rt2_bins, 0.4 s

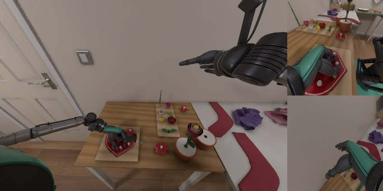R 517 -64 457, 63 67 -39, 71 -70 -6, 96, tips 15 -12 123, 21 106 124, 4 106 125, -13 107 122, -28 104 102. L 319 218 35, -47 -41 -78, -66 75 0, 12, tips 15 -27 125, 15 -66 125, 7 -42 71, -10 -42 62, -21 -39 57. Camera 113 23 580, 76 21 -61, 26 -97 -2

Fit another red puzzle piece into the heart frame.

0 128 128 128 128 128 128 0 128 128 128 128 128 128 128 128 128 128 128 128 128 128 128 131 119 150 127 128 147 196 128 132 128 128 123 128 128 127 130 128 128 130 128 128 129
